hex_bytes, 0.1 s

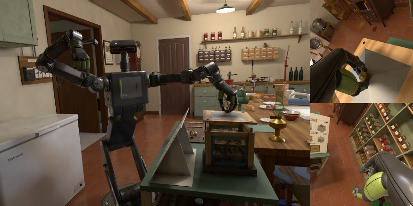R -336 28 1013, 0 100 0, 52 0 -86, 22, tips 15 21 124, 15 72 125, 6 43 74, -10 40 66, -21 39 60. L 351 222 1019, 0 100 2, -73 -1 68, 16, tips 15 -30 124, 24 -61 126, 6 -61 125, -10 -43 56, -22 -42 51. Base. Camera 514, -1 17 99, 100 4 0

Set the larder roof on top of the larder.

8087FF7FD800800800C688008008008008008008008008008008008008008008007FA802809800800800FC6800800800800800800800800800800800800800800800800800800
